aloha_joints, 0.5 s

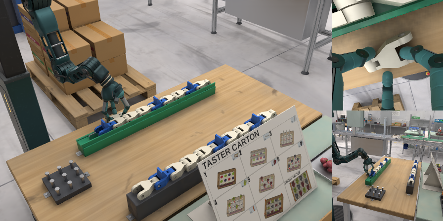R joints 83 12 111 20 -84 149, 163 -414 30, -3 -9 -100, -66 75 -5, 44, tips 0 -30 153, 26 15 153, -26 15 153. Torso joints 686. Base. Camera -378 -1499 921, 48 64 -59, 78 -62 -4
[1.447, 0.208, 1.936, 0.343, -1.467, 2.600, 0.30, 0.000, -0.030, 0.153, 0.026, 0.015, 0.153, -0.026, 0.015, 0.153, 0.686, 0.000, 0.000, 0.000]

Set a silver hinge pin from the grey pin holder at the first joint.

[1.435, 0.245, 1.916, 0.306, -1.547, 2.676, 0.30, 0.000, -0.030, 0.153, 0.026, 0.015, 0.153, -0.026, 0.015, 0.153, 0.686, 0.000, 0.000, 0.000]
